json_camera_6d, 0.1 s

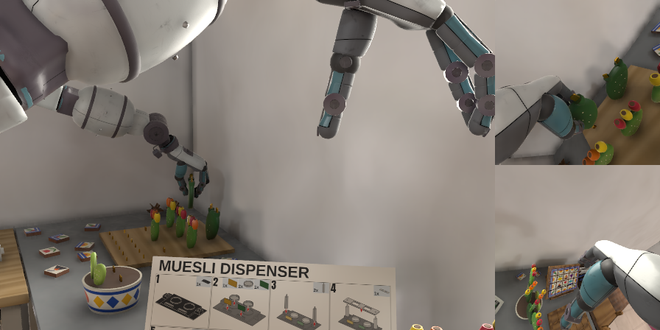R 152 -47 553, 9 98 18, 96 -3 -29, 119, tips 21 -14 152, 30 130 154, 6 130 155. L -190 86 1867, -7 87 48, -98 2 -19, 12, tips 20 -41 153, 34 -73 155, 9 -74 154. Camera 629, 1 -98 -21
{"right": {"position": [0.152, -0.047, 0.553], "rotation": [0.282, -0.197, 0.939, 0.955, -0.034, -0.294], "gripper": 0.119, "thumb": [0.021, -0.014, 0.152], "index": [0.030, 0.130, 0.154], "middle": [0.006, 0.130, 0.155]}, "left": {"position": [-0.190, 0.086, 1.867], "rotation": [0.178, 0.484, -0.857, -0.981, 0.024, -0.191], "gripper": 0.012, "thumb": [0.020, -0.041, 0.153], "index": [0.034, -0.073, 0.155], "middle": [0.009, -0.074, 0.154]}}

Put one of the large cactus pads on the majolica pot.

{"right": {"position": [0.152, -0.046, 0.553], "rotation": [0.283, -0.196, 0.939, 0.955, -0.034, -0.295], "gripper": 0.119, "thumb": [0.021, -0.014, 0.152], "index": [0.030, 0.130, 0.154], "middle": [0.006, 0.130, 0.155]}, "left": {"position": [-0.199, 0.063, 1.823], "rotation": [-0.053, 0.470, -0.881, -0.999, -0.024, 0.048], "gripper": 0.000, "thumb": [0.022, -0.054, 0.149], "index": [0.033, -0.065, 0.153], "middle": [0.008, -0.069, 0.152]}}
